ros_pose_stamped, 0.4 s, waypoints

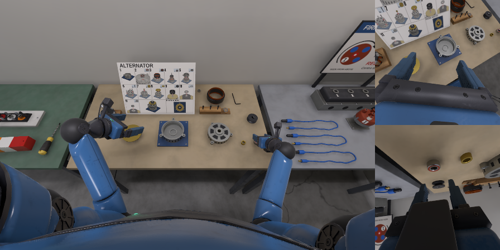R 551 -342 65, 68 6 -73, -9 100 0, 50. L 456 263 267, 60 -37 -71, -53 -85 -1, 94. Base. Camera 99 6 848, 53 4 -84, 8 -100 0
right_pose: {position: {x: 0.5507, y: -0.3422, z: 0.0648}, orientation: {x: -0.041, y: 0.930, z: 0.015, w: 0.366}}
right_gripper: {position: 0.0500}
left_pose: {position: {x: 0.4562, y: 0.2630, z: 0.2670}, orientation: {x: 0.888, y: -0.256, z: 0.368, w: 0.103}}
left_gripper: {position: 0.0940}
base: {forward: 0.0000, left: 0.0000, turn_left: 0.000}

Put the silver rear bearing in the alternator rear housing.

right_pose: {position: {x: 0.5506, y: -0.3438, z: 0.0276}, orientation: {x: -0.041, y: 0.930, z: 0.015, w: 0.366}}
left_pose: {position: {x: 0.4563, y: 0.2629, z: 0.2670}, orientation: {x: 0.888, y: -0.256, z: 0.368, w: 0.103}}
